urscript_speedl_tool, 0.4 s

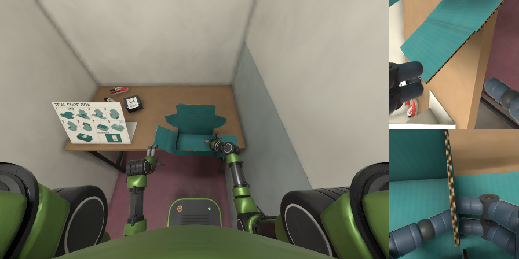R 128 829 452, 0 73 69, 100 0 0, 0, tips 0 -6 127, 12 9 131, -12 9 131. L -236 753 321, 4 54 84, 0 84 -54, 60, tips 0 39 137, 12 -38 139, -12 -38 139. Base. Head 0 57. Camera 857, 0 84 54, 100 0 0

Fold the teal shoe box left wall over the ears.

speedl(in_tool([0.000, 0.000, -0.001, 0.00, 0.00, 0.00]), a=5) # right
rq_move(255) # right
set_thumb([0.000, 0.000, 0.000]) # right
set_index([0.000, 0.000, 0.000]) # right
set_middle([0.000, 0.000, 0.000]) # right
speedl(in_tool([0.003, -0.064, 0.102, 0.00, -0.02, -0.01]), a=5) # left
rq_move(133) # left
set_thumb([0.000, 0.000, 0.000]) # left
set_index([0.000, 0.000, 0.000]) # left
set_middle([0.000, 0.000, 0.000]) # left
set_base([0.000, 0.000, 0.000])
set_head([0.00, 0.00])
